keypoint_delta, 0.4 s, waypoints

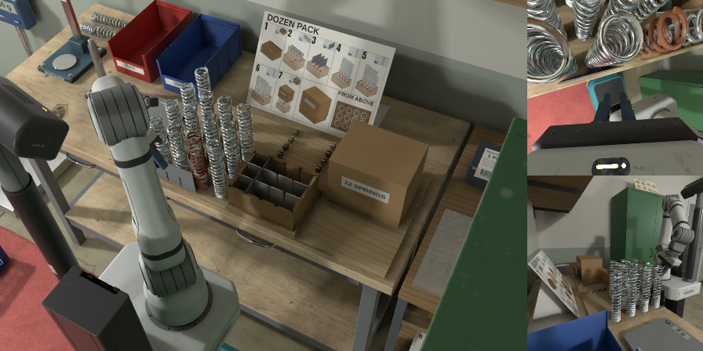R -327 1144 1004, 39 91 -12, 72 -38 -57, 17. Base. Camera 1300, -4 77 64, 100 5 0

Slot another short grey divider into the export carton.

R499515489520494501530485530
